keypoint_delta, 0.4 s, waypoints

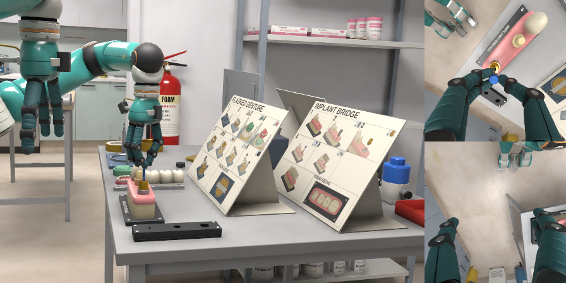R -265 142 761, 0 100 0, -8 0 100, 126, tips 0 -75 146, 12 74 147, -12 74 147. L -146 254 1111, -1 100 0, 60 0 80, 8, tips 0 13 145, 12 -12 147, -12 -12 147. Base. Camera 398, 1 18 98, 100 -5 0

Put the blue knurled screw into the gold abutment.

L499511500498500494507500506t500487495i500509496m500510496 B500500500
